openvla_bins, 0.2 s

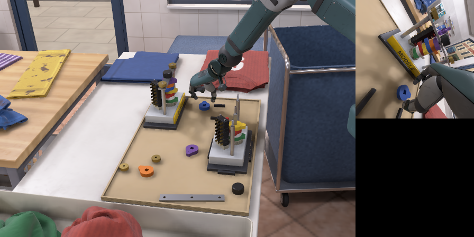R 94 -73 1574, 18 64 75, -92 -15 35, 31, tips 15 15 124, 15 79 126, 6 44 74. Base. Camera 805, -5 -86 -52

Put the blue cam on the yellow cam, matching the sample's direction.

128 130 130 128 128 128 84 128 128 128 128 128 128 128 128 128 128 128 128
